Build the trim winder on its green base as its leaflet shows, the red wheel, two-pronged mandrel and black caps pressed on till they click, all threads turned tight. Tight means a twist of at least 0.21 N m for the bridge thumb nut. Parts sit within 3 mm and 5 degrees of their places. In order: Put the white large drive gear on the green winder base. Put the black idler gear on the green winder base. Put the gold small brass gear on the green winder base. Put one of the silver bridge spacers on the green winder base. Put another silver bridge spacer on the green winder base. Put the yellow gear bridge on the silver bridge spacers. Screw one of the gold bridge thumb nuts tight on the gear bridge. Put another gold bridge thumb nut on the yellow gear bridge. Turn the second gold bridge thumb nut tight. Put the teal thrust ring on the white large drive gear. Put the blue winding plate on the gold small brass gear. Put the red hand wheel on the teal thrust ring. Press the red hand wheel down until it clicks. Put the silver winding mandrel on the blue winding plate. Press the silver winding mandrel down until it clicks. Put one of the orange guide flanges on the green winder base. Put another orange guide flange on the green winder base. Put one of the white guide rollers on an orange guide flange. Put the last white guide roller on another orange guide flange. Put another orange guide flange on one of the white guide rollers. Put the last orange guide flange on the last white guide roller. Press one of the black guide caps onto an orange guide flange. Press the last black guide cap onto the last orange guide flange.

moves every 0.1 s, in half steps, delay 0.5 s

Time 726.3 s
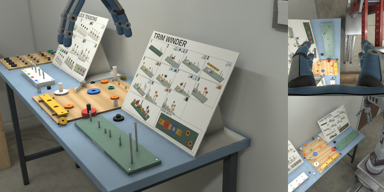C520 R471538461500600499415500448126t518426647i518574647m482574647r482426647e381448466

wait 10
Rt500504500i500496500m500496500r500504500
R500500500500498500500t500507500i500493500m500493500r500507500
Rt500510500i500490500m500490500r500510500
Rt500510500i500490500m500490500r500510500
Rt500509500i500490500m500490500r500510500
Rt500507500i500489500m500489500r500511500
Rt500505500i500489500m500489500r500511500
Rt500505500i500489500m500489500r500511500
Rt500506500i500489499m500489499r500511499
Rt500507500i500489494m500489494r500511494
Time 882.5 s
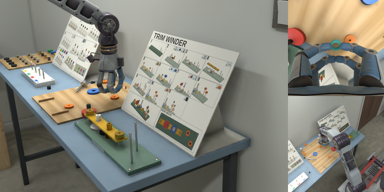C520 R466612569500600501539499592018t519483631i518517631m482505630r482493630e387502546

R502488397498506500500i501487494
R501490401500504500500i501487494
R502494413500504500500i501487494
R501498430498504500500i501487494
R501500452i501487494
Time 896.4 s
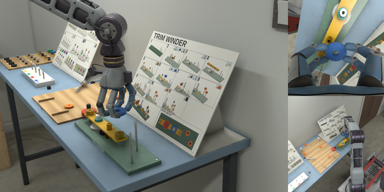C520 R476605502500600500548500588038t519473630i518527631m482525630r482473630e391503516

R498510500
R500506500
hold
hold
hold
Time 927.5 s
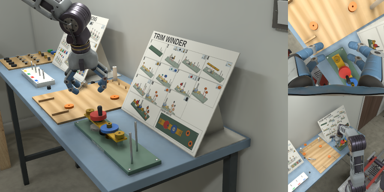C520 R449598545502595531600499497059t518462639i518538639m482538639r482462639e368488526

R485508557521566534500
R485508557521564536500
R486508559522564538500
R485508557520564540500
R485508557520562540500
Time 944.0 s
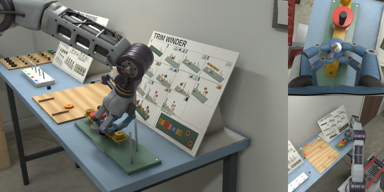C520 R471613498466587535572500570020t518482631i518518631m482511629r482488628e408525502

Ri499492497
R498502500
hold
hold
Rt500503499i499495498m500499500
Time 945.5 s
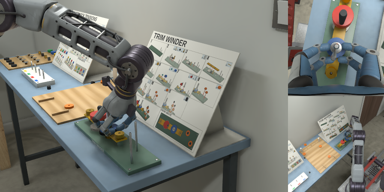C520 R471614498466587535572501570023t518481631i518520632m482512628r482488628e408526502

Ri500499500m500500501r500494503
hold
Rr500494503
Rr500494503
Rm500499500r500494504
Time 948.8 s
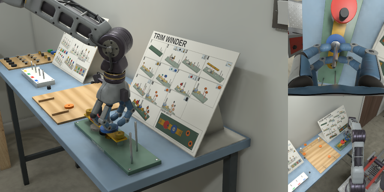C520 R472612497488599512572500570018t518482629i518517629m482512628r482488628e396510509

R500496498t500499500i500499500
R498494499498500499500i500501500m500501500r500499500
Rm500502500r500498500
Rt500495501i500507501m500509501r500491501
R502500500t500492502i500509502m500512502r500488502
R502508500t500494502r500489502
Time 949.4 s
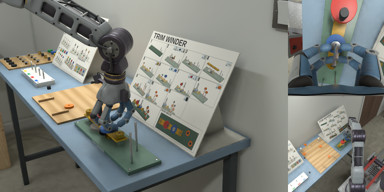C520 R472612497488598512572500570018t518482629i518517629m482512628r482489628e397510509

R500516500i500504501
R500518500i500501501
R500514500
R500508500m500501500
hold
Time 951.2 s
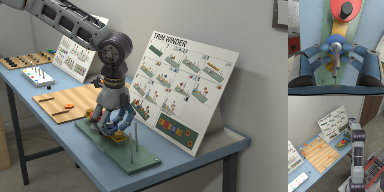C520 R472615497489599511572500570024t518480630i518520631m482519630r482481630e397510509

R500490500m500495500r500504500
R500482500m500495500r500504500
R500480500m500495500r500504500
R500484500r500504500
R500490500r500505500
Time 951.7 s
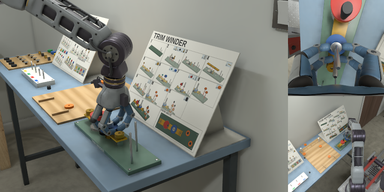C520 R472615497489599511572500570024t518481631i518521631m482512630r482486630e397510509

Rt500504499i500496498m500497498r500503498
Rt500510497i500488495m500489493r500510494
Rt500505500i500497500m500498499r500503499
Rt500505501i500497501m500499500
Rt500503502i500498503
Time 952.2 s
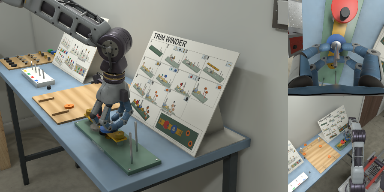C520 R472611497489599511572500570025t518480630i518521631m482505631r482491631e396509510

Rt500504501r500503500
Rt500505500i500496500
R500498500t500505500i500495500
R500494500t500505500i500495500r500503499
Rt500500499i500498499m500497498r500503498
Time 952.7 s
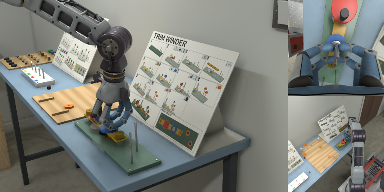C520 R472611497489599511572500570012t518487630i518515629m482505631r482493631e396509510

Rt500504496i500492494m500489493r500511493
Rt500509492i500485488m500482487r500518487
Rt500512491i500482487m500479484r500521484
Rt500510493i500486490m500482487r500518487
R500498500t500506496i500490494m500487492r500513492
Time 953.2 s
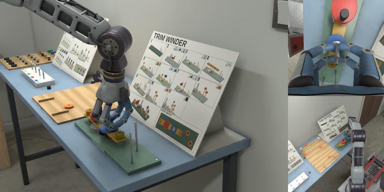C520 R472610497489599511572500570001t518493631i518511631m482506632r482493632e396509510

R500484500t500505497i500492496m500489494r500511494
R503474497
R513486487
R523504476i500491495m500488493r500512493
R523510476t500507495i500489493m500486491r500514491
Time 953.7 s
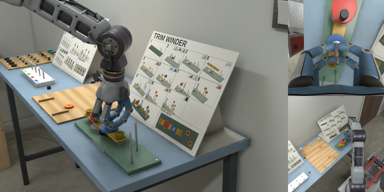C520 R472610497489599511572500570000t518494630i518509630m482505631r482494631e396509510

R515512484t500509494i500487491m500484489r500516489
R505510495t500508495i500488492m500483488r500518488
Rt500509494i500486491m500481486r500520486
Rt500510493i500484489m500479484r500521484
hold
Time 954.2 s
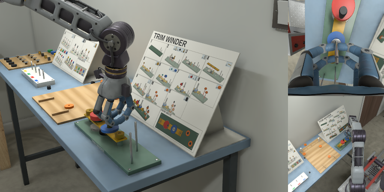C520 R474608495489599511572500570000t518494630i518509630m482505631r482494631e397510509

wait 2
Rt500506496i500490494m500484489r500516489
Rt500502499i500496498m500490494r500510494
Rt500498501i500502501m500496498r500504498
Rt500497501m500497498
Ri500502500r500503497
Rm500497498
Rt500496501i500504501m500503499r500497499
Rt500487502i500511502m500514500r500487500
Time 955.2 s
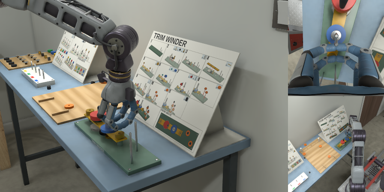C520 R476609492489599511572500570000t518495629i518507629m482505631r482494631e399512507

Rt500482502i500516502m500520500r500480500
Rt500485501i500514501m500518500
hold
Rm500504500r500496500
Ri500501500
Rt500501499
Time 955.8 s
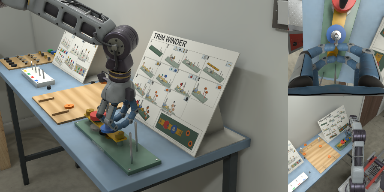C520 R476609492489599511572500570007t518489631i518512630m482509631r482491630e399512507

Rm500499500
R500502502r500501500
R499502502i500499500
R497502503
R495500505
R494502508
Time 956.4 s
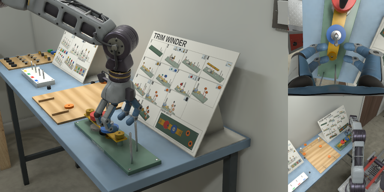C520 R476609492489599511572500570035t518474631i518526631m482526631r482474631e399512507

R492502510
R490504511
R488504511
R488504511
R492502508
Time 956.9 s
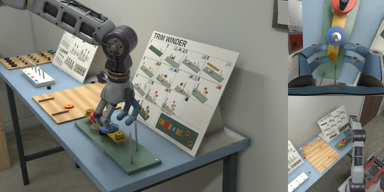C520 R476610493489599511572500570034t518475631i518525631m482526631r482475631e398512508

R495502505
R499508502
R500516500
R500520500
R498516500
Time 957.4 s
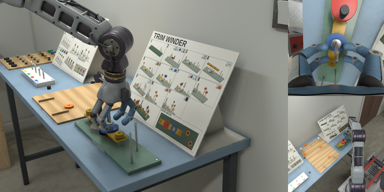C520 R473611496489599511572500570034t518475631i518525631m482526631r482475631e397510509

R500510500
hold
hold
hold
Rt500503500i500496500m500496500r500503500
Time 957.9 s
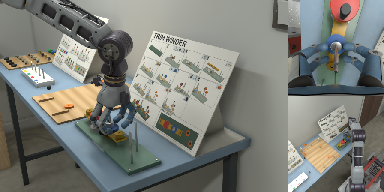C520 R472614497488599511572500570034t518475631i518525631m482526631r482475631e397510509

Rt500504500i500495500m500495500r500505500
Rt500504500i500495500m500495500r500505500
Rt500503500i500495500m500495500r500505500
Rt500503500i500499500m500495500r500505500
Rm500495500r500505500
Rt500501500m500495500r500505500
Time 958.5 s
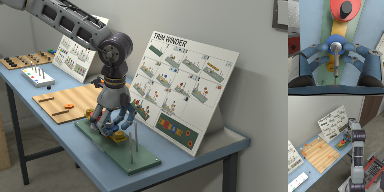C520 R472615497489599511572500570031t518476631i518523631m482524631r482476631e397511509

Rt500498500m500495500r500505500
Rm500495500r500505500
Rm500495500r500505500
Rm500495500r500505500
Rm500495500r500505500
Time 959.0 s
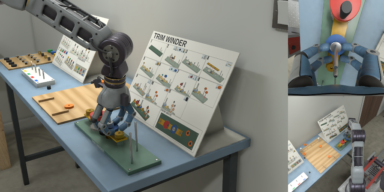C520 R472615497489599511572500570024t518480631i518520631m482517631r482483631e397511509

Rm500495500r500505500
Rm500495500r500505500
Rt500509496i500490495m500492494r500508494
Rt500515493i500481489m500484487r500516488
Rt500519490i500475484m500478481r500521482
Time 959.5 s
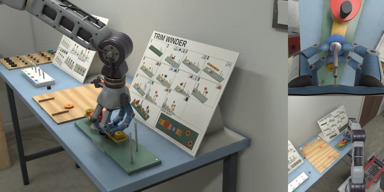C520 R472615497489599511572500570026t518478631i518520631m482510631r482490631e397511509

Rt500516491m500480483r500520484
Rt500517491i500475486m500478484r500521485
hold
Ri500476486
Rt501517490
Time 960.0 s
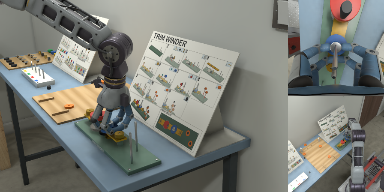C520 R472615497489599511572500570019t518483630i518518629m482505629r482495629e398511509

hold
R500494500
R500486500
R500482500
R500484500
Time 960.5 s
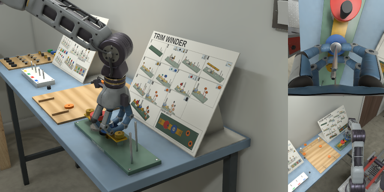C520 R472615497489599511572500570018t518483630i518518630m482505629r482495629e398511509

R500488500
R500492500
hold
hold
R500504500
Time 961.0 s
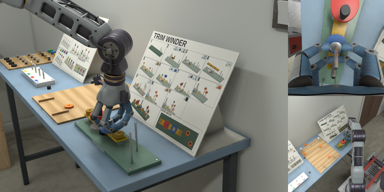C520 R472613497489599511572500570018t520484630i518518630m482505629r482495629e397510509

R500512500
R498516500
R498514500
R500508500
hold
hold
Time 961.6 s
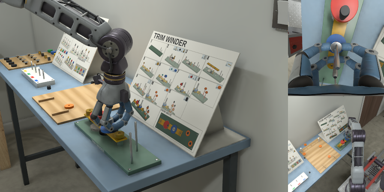C520 R472613497489599511572500570018t520484630i518518630m482505629r482495629e397510510

R500500500t499516489i501475484r500522484
Ri501475484
Ri501475485
R500500500t499513492i501480489m500483488r500517488
Rt500504498i500492498m500493497r500506497
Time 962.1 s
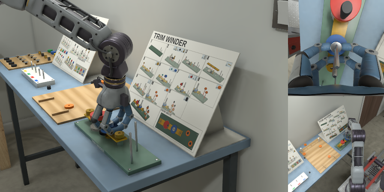C520 R472615497489599511572500570018t520484630i518518630m482505629r482495629e397510509

R500500500500502500500t500499500i500499500m500499500r500501500
Ri500500499m500501500r500499500
Ri500500499
R500502500t500500499i500500499m500501499r500500499
Rt500497500i500502500m500502499r500498499
Rt500493501i500506500m500508500r500492500
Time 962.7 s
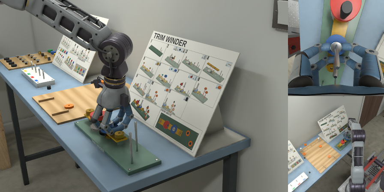C520 R472615497489599511572500570019t519483631i518518631m482505630r482494630e397511509

Rt500489501i500511500m500515500r500485500
Rt500487501i500514500m500517501r500483501
Rt499488502
Rt499491501i500500501
Rt499501499i500495500
R500500500500502500500t500505499
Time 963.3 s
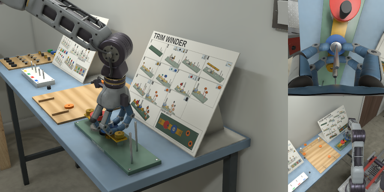C520 R472615497489599511572500569028t519478630i518523630m482511630r482489629e397511509

R500488500t500506499i500496500
R500470500500500500500t500500501i500499499m500499499
R500444500500498500500t500505499i500490496m500491496r500508497
R500418500t500511495i500481492m500483492r500517492
R500406510t500499500i500500501m500502501r500499501
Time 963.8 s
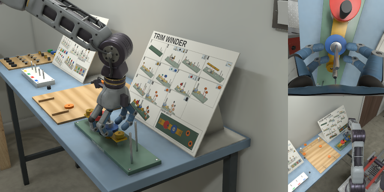C520 R472615497489599511572500569047t518467631i518530631m482526631r482474630e398511509

R502410526498500500500t500499501i500504503
R503432553496500499500t500498502
R497462583496500499500
R491488599496502499500r500498500
R486504602496502499500
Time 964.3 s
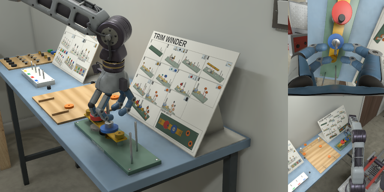C520 R472601497489599511572500569026t518476629i518518626m482515626r482484626e394507510

R481514601495502497500
R479522602495502497500
R479526600495500497500
R483530599497500497500
R487532598497502497500
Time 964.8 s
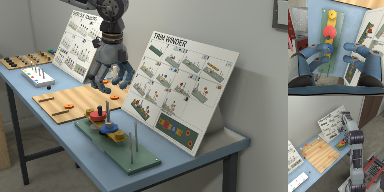C520 R471589516490599508573502568035t518474630i518525631m482526631r482475631e388501519

R489536599497502497500
R491538599497500497500
R497538597499500494500
R501538597499502494500
R502540594499502496500
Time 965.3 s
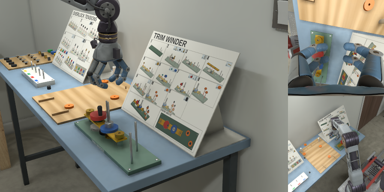C520 R467596543493600503574503568035t518474630i518526631m482526631r482474631e384497531

R506540585499500496500
R509536570501500496500
R506530550
R503522528501500498500
R503512514
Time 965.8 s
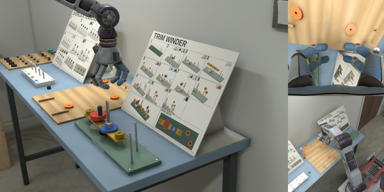C520 R465606569497600500575502566035t518474630i518526631m482526631r482474631e385500544

R501506504
hold
hold
R500500500
hold
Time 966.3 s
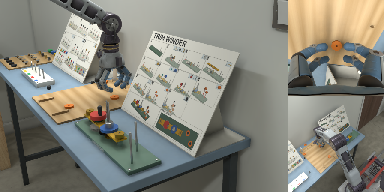C520 R467614583500600500575500566035t518474630i518526631m482526631r482474631e389506553

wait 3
R500514500t500501500i500499499m500499499r500501499
R500528500t500504499i500495498m500495498r500505498
R500534500t500501500i500499500m500499500r500501500
R500530500t500503499i500496499m500496499r500504499
R500526500t500499501i500501501m500501501r500499501
R500520500
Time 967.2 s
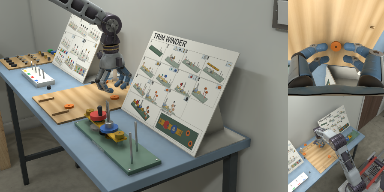C520 R467615583500600500575500566035t518474630i518526631m482526631r482474631e390506553

Rt500499501
hold
hold
Rt500504500i500497500m500497500r500503500
Rt500506500i500495500m500495500r500505500
